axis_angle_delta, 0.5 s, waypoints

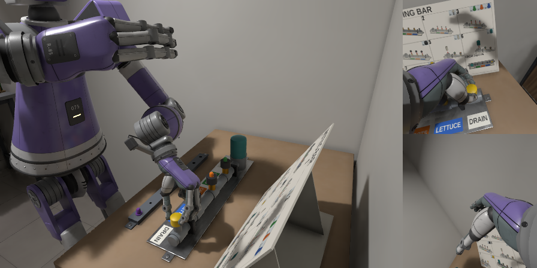R 415 -106 1316, 4 97 -24, 95 4 30, 96, tips 15 -12 123, 21 106 124, 4 106 125, -13 107 122. L 420 -60 935, 4 -41 -91, -99 -11 0, 21, tips 16 -27 124, 25 -63 126, 6 -64 125, -10 -43 56. Base. Camera 712 -427 1356, -46 78 -42, 87 49 -4

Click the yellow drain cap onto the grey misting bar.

right position: 0.0 0.0 0.0
left position: 0.0 0.0 -1.5; rotation: 0.61 0.76 0.20 0.1; gripper: 0.4; thumb: 0.7 -4.8 -2.5; index: -0.5 2.7 -1.2; middle: -0.1 2.1 -1.0; ring: 0.0 0.0 0.0
base: 0.0 0.0 0.0
